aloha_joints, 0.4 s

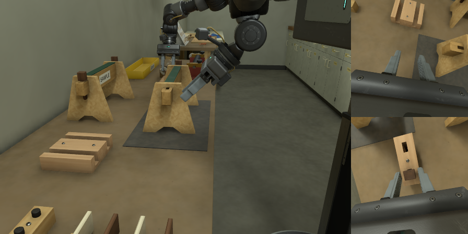R joints 87 52 -129 36 -56 56 9, 533 -612 112, 10 41 -91, 97 -23 1, 38. L joints 98 15 -117 124 -67 -52 3, 538 95 188, 69 -17 -71, -23 -97 0, 40. Torso joints 855. Camera 642 810 395, -10 -93 -35, -99 10 0
[1.707, 0.265, -2.041, 2.159, -1.166, -0.905, 0.047, 0.36, 1.522, 0.911, -2.259, 0.622, -0.979, 0.984, 0.164, 0.34, 0.855]

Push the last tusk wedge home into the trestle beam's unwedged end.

[1.707, 0.264, -2.041, 2.159, -1.166, -0.905, 0.047, 0.36, 1.468, 0.904, -2.219, 0.613, -0.945, 0.965, 0.180, 0.34, 0.855]
